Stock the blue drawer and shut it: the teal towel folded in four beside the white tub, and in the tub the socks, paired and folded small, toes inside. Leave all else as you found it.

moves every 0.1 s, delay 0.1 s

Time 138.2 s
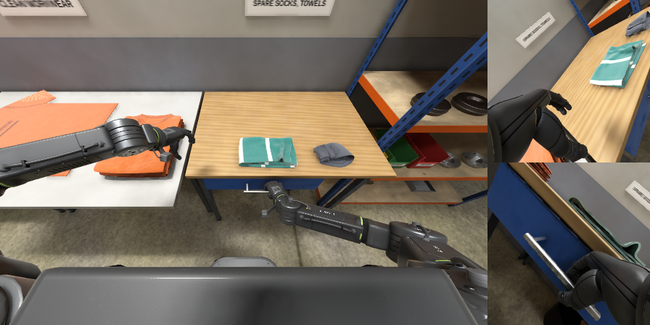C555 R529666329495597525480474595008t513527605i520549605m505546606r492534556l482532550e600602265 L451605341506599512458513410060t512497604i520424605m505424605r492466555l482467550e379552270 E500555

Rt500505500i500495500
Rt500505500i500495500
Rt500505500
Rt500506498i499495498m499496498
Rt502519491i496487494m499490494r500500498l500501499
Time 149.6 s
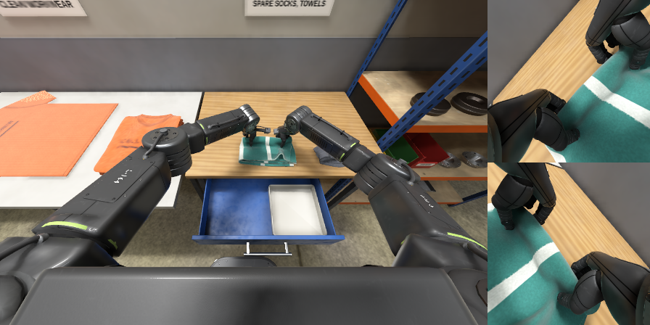C555 R544639377504598480483521596008t513525603i520546604m505545602r492534552l483533547e585582299 L510639378497598480482480404009t513474603i520454604m506452603r492466550l482466545e458571310 E500555

R501503495i498491497r500500498 L498503495i498509498r500499498l500499498
R501503494t502520493i498490497m499491497r500500498l500500498 L498503495t502480493i499509497m499510496
Rr500501498l500501498 L497503494r500499499
R502503495t502521493i498490497m499491497 L497503494t502479492i499509496m500511496r500499499
R502503495i498490496m500491496 L498503494
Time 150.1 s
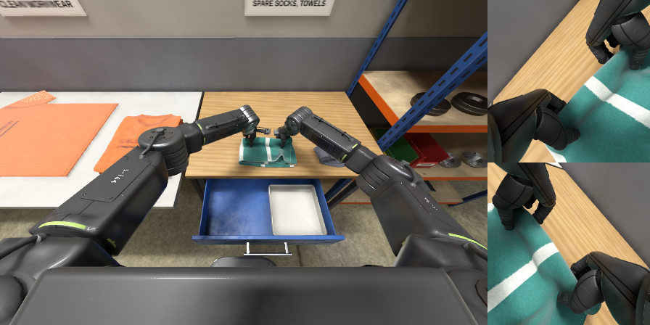C555 R543639375504598480483520596007t513524604i519545605m504543603r492534549l482533544e586582298 L510638377497598480482480404008t513475604i520456604m505453604r492465547l482465543e456571310 E500555

R502503494r500501499l500501499 L498503495
R502503494t502520494i498491497m500492497 L498503495t502479493i497509497
Rt502522492i498490496m500491496 L497504495t502478492
Rt502523492i498489496m499490496r499501499l500501500 L497503496m498511495
Rt502524492 Lt502477492i498510496
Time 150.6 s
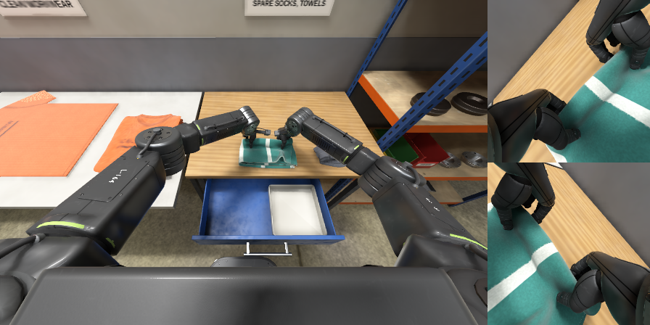C555 R544638374503598480483520596007t513524604i519544605m506543604r492535547l482535543e587583298 L510638375497598480482480404008t513475604i519456605m506454605r492464547l482465543e454571311 E500555

Ri497488495
Rr500501500 Li498510496
Rm503491495 Lm501511495
hold
R502504498 Li497511496
R502503497 L498503498t501476491
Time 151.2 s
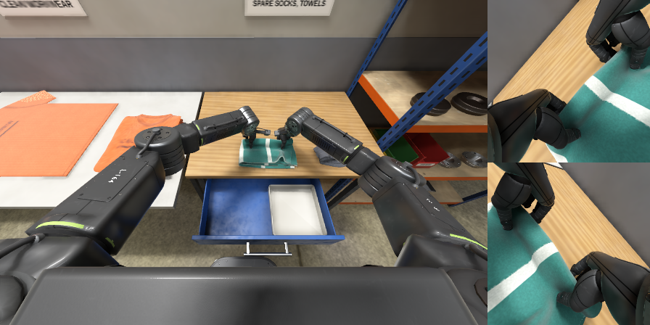C555 R544638374503598480483520596006t513524605i519544605m501542604r491536547l482535543e587583298 L509638375497598480482480404007t514475604i520456605m505454605r492464547l482465543e453571311 E500555

R501497495501501500500 L498497495501500500500m499512494
R501489493503501500500 L497489492503499500500i498512495
R500478489506501501500 L496478488506499500500
R499468487508500501500 L495469485508499499500t501475491m498511495
R499468486508500501500 L495468485508500499500
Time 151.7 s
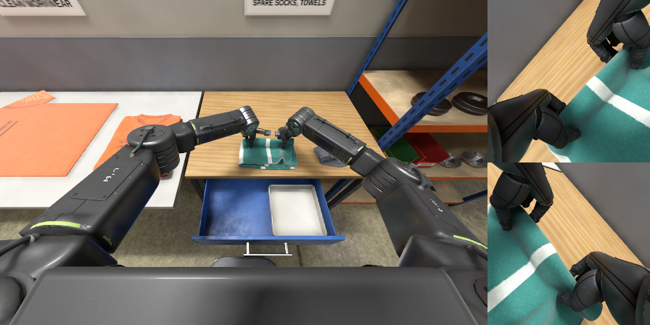C555 R544636373503598482483519597006t513524605i519544605m502542604r491536547l482535543e590582295 L509636373497598482483482403006t514475604i519456606m507456605r492464547l482465543e449570311 E500555

R499473489506500501500m503490495 L496474487506500499500i497512495
R499483493 L497484492t501474490m497512494
Li496513494
Rt502525491 Li496513495
hold
